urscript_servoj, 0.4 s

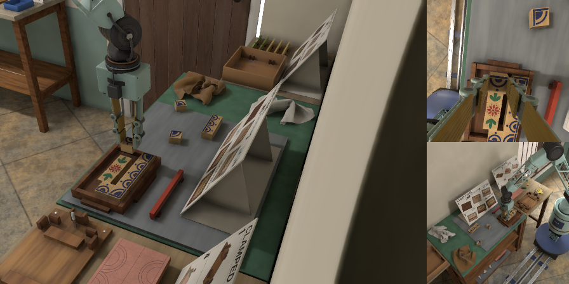R joints 35 29 114 0 37 145, 581 -385 932, 0 0 -100, 1 -100 0, 38. Torso joints 41. Base. Camera -201 -897 1645, 75 24 -61, 35 -93 7
servoj([0.6069, 0.5010, 1.9898, -0.0078, 0.6503, 2.5307])
rq_move(200)
set_torso([0.041])
set_base([0.000, 0.000, 0.0000])

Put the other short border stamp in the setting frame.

servoj([0.6107, 0.5174, 2.0106, -0.0081, 0.6125, 2.5269])
rq_move(215)
set_base([0.000, 0.000, -0.0001])
